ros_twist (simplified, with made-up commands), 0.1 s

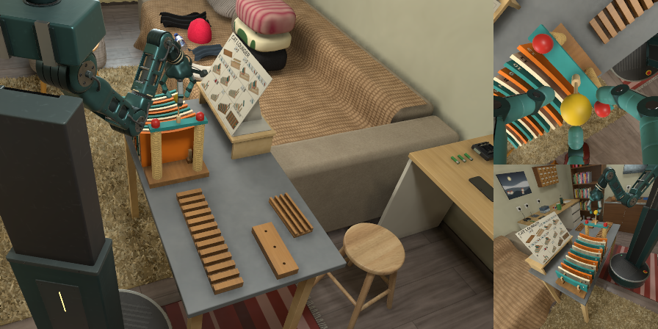R 512 -161 1154, 0 -1 -100, -76 65 0, 54, tips 0 -35 152, 30 17 152, -30 18 152. Base. Camera -763 -452 2014, 75 1 -66, 11 -99 11

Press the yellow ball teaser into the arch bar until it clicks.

twist: {linear: {x: -0.001, y: 0.000, z: 0.084}, angular: {x: 0.00, y: 0.00, z: 0.00}}
gripper: {position: 0.053}
thumb: {thumb_x: 0.000, thumb_y: 0.000, thumb_z: 0.000}
index: {index_x: 0.000, index_y: 0.000, index_z: 0.000}
middle: {middle_x: 0.000, middle_y: 0.000, middle_z: 0.000}
cmd_vel: {linear: {x: 0.000, y: 0.000}, angular: {z: 0.00}}
